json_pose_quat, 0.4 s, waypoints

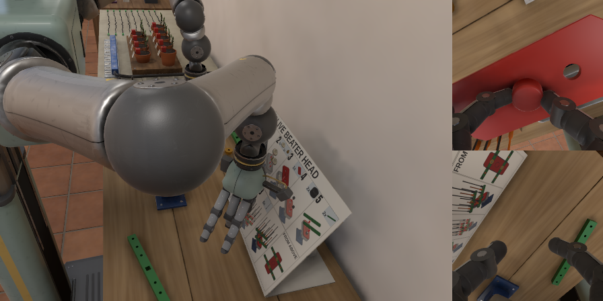R 424 -316 220, 0 0 -100, -77 -64 0, 41, tips 0 -30 145, 23 99 133, 0 29 146, -23 103 129. L 410 64 217, 0 1 -100, -52 -85 0, 23, tips 0 21 143, 23 -83 143, 0 -20 145, -23 -83 143. Base. Camera 210 -762 746, 28 76 -59, 95 -30 8
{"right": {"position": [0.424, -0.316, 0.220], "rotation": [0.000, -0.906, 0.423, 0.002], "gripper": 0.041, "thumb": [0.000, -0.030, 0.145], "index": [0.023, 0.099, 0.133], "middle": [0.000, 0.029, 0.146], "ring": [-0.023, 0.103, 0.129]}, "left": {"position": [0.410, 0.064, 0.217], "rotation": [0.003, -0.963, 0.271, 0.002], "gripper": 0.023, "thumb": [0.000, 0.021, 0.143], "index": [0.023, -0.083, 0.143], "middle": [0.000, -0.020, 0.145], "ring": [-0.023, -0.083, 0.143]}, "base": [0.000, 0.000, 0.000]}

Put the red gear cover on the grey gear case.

{"right": {"position": [0.425, -0.316, 0.220], "index": [0.023, 0.102, 0.129], "ring": [-0.023, 0.102, 0.130]}, "left": {"position": [0.400, 0.028, 0.202], "rotation": [0.000, -0.961, 0.277, 0.000], "gripper": 0.009, "thumb": [0.000, -0.002, 0.134], "index": [0.023, -0.081, 0.144], "middle": [0.000, 0.015, 0.127], "ring": [-0.023, -0.081, 0.144]}}
